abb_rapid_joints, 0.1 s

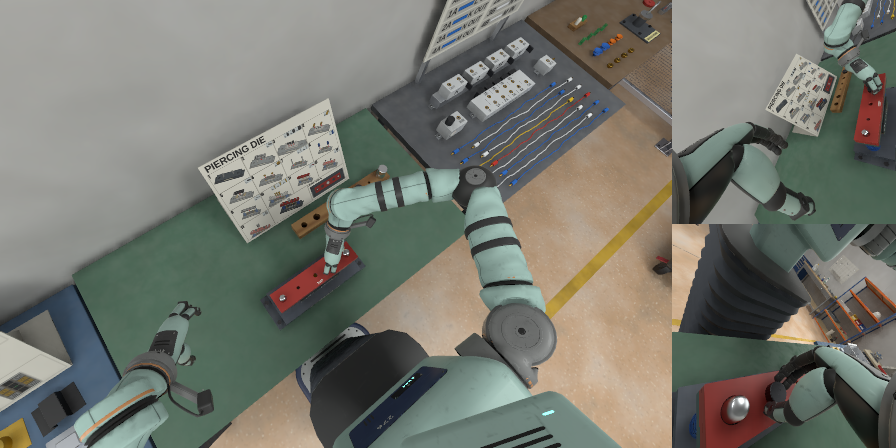R joints 76 53 -88 98 143 -69 -64, 382 -113 987, 0 0 -100, -59 81 0, 26, tips 12 20 105, 20 59 106, 5 59 106. L joints 88 96 -64 133 114 -70 52, 381 223 1229, 0 0 -100, -87 50 0, 66, tips 12 0 104, 20 -79 105, 5 -79 105. Torso joints 356. Base. Camera 244 64 1844, 24 -27 -93, -60 -80 8
T_ROB_R: MoveAbsJ [75.5,53.4,-87.6,97.6,143.3,-69.5,-64.4], vmax, fine, tool0;
T_ROB_R: g_MoveTo 26.0;
T_ROB_R: Set_thumb [12.3,20.3,104.7];
T_ROB_R: Set_index [20.2,58.8,105.7];
T_ROB_R: Set_middle [5.1,58.9,105.7];
T_ROB_L: MoveAbsJ [87.5,96.1,-64.3,132.7,114.3,-70.0,52.0], vmax, fine, tool0;
T_ROB_L: g_MoveTo 65.9;
T_ROB_L: Set_thumb [12.5,0.0,104.1];
T_ROB_L: Set_index [19.9,-78.5,105.5];
T_ROB_L: Set_middle [5.4,-78.5,105.3];
Set_torso [356.1];
Set_base [0.0,0.0,0.0];

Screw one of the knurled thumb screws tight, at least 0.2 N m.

T_ROB_R: MoveAbsJ [77.7,45.3,-88.1,89.0,151.5,-90.4,-77.8], vmax, fine, tool0;
T_ROB_R: g_MoveTo 32.6;
T_ROB_R: Set_thumb [12.4,16.9,104.6];
T_ROB_R: Set_index [20.1,62.1,105.7];
T_ROB_R: Set_middle [5.0,62.3,105.7];
T_ROB_L: MoveAbsJ [87.1,96.2,-64.5,133.2,113.6,-69.4,52.1], vmax, fine, tool0;
T_ROB_L: g_MoveTo 65.6;
T_ROB_L: Set_thumb [12.4,0.3,104.1];
T_ROB_L: Set_index [19.9,-78.8,105.4];
T_ROB_L: Set_middle [5.4,-79.1,105.3];
Set_torso [359.2];
Set_base [0.0,-0.1,0.0];
